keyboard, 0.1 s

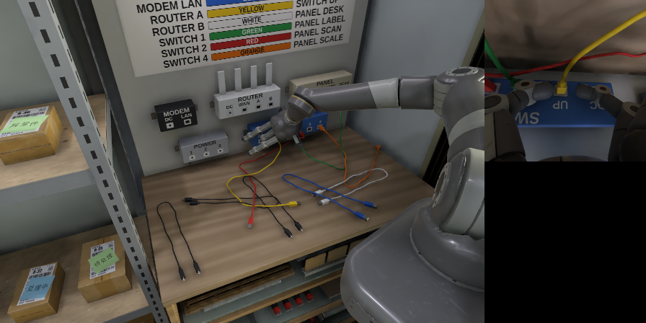R 107 635 1004, -26 82 52, -91 -3 -41, 31, tips 0 -29 158, 30 125 157, 0 25 160, -30 125 157. Base. Camera 711, -2 59 81, 100 4 0

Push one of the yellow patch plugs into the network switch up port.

> d2 r5 s5 z6
